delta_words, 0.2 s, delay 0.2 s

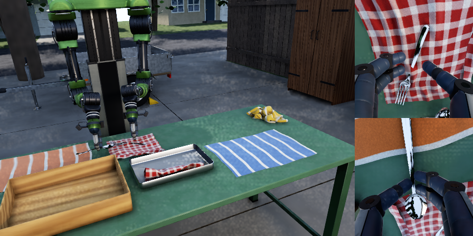R -422 621 1159, 0 100 0, -21 0 98, 2, tips 0 -11 145, 12 9 147, -12 8 147. L -258 620 1269, 0 100 0, 15 0 -99, 26, tips 0 22 145, 12 -21 146, -12 -21 147. Base. Camera 673, -2 39 92, 100 5 0

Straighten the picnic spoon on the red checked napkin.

R right 0 close 2t500505498i500495498m500495498 L left 10 down 4 near 12 tipaway 3 tipleft 1 close 6t500497499i500503499m500504500 B500500500
